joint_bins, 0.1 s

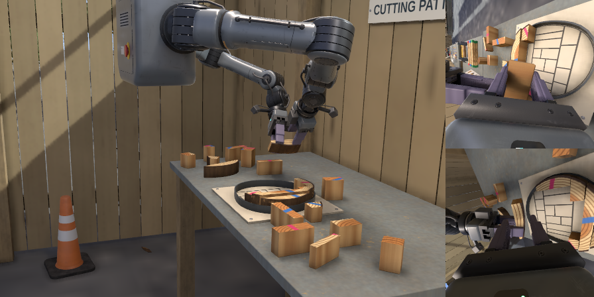R joints 85 47 -106 112 -33 4 -21, 459 -49 227, 10 66 -74, -9 -74 -67, 43. L joints 75 33 -100 91 -46 29 137, 426 8 183, -33 -68 -65, 10 67 -74, 48. Torso joints 568. Base. Camera -337 -1415 520, 36 91 -21, 93 -36 1

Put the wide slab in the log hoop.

126 126 128 126 129 127 128 116 128 128 128 128 128 128 128 109 128 128 128 128
